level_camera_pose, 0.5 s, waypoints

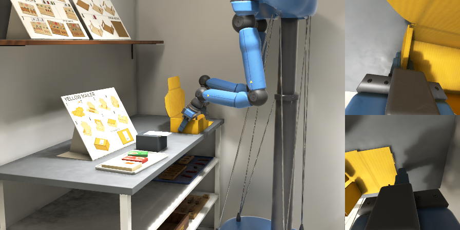R 193 463 2728, -4 100 2, 33 0 95, 0. L 48 465 2347, -48 86 17, 33 0 95, 13. Base. Camera 492, 0 16 99, 100 0 0
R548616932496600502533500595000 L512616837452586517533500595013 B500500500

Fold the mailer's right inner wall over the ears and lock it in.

R548618931 L512617836450585517532500595004
